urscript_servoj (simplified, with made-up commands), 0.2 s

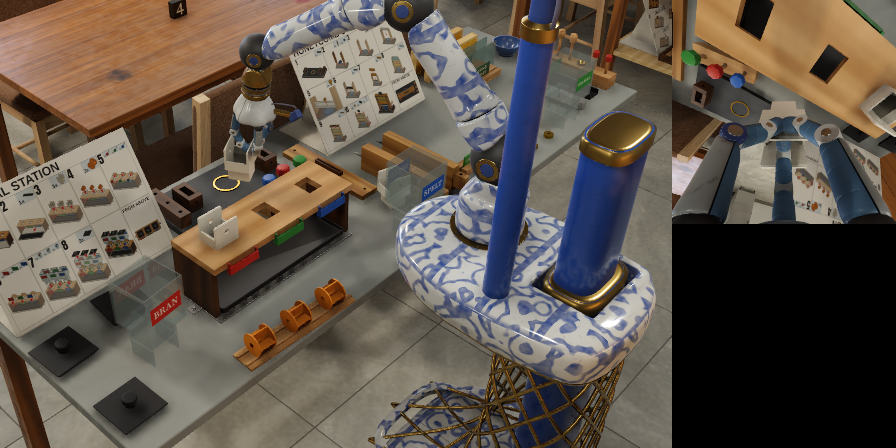R joints -8 34 19 88 -18 54 -56, 567 182 265, 13 -1 -99, 1 100 -1, 0, tips 0 -8 144, 5 1 145, -10 5 145. Torso joints 586. Base. Camera -658 1276 1342, 52 -59 -62, -74 -67 1
servoj([-0.1407, 0.5906, 0.3326, 1.5445, -0.3110, 0.9349, -0.9767])
rq_move(255)
set_thumb([0.000, -0.008, 0.144])
set_index([0.005, 0.001, 0.145])
set_middle([-0.010, 0.005, 0.145])
set_torso([0.586])
set_base([0.000, 0.000, 0.0000])

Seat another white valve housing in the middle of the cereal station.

servoj([-0.2477, 0.4761, 0.2692, 1.7167, -0.2634, 0.8641, -0.5910])
rq_move(222)
set_thumb([0.000, 0.011, 0.132])
set_index([-0.020, -0.012, 0.124])
set_middle([0.017, -0.010, 0.125])
